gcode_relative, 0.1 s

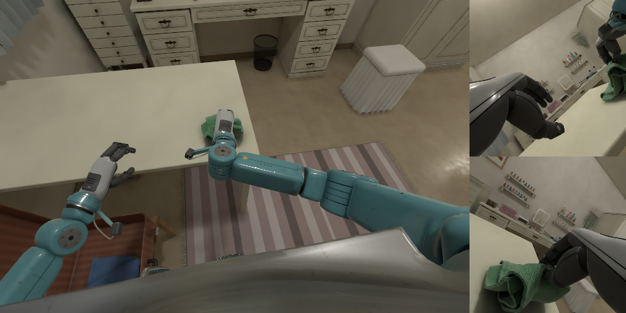R 560 -44 892, 60 0 -80, 76 -34 56, 1, tips 2 41 121, 21 51 124, 3 61 127. L 451 231 916, 71 -29 -64, -60 24 -77, 44, tips 15 -17 125, 21 -76 126, 4 -76 126. Base. Head -10 58. Camera 121 -12 1392, 52 -9 -85, -17 -99 0

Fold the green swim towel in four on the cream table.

T1 G91 G1 X-0.4 Y0.1 Z-0.5 A0.0 B0.0 C0.0 S0.0
T1 M100 (thumb) 0.3 1.4 -0.6
T2 G91 G1 X0.0 Y0.0 Z0.0 A0.0 B0.0 C0.0 S44.3
